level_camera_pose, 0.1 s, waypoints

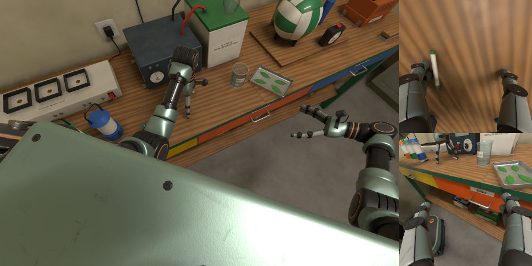R 405 612 332, -82 37 43, 49 8 87, 126, tips 0 -75 146, 12 74 147, -12 74 147. L -53 643 453, -3 100 -1, 4 -1 -100, 126, tips 0 75 145, 12 -74 146, -12 -74 146. Camera 660, 0 91 42, 100 0 0
R601653333418537543549508587126t500500500i500500500m500500500 L487661363497600499504499400126t500500500i500500500m500500500

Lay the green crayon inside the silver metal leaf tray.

L486660363496600498504499400126
